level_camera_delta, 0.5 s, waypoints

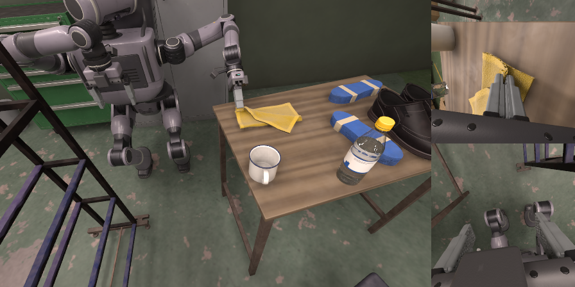R -348 366 578, 0 100 0, -99 0 -13, 94. L 71 473 679, 11 70 -70, -11 71 69, 3. Camera 1238, -4 71 70, 100 5 0

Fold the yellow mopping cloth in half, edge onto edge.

L498508502500500500527
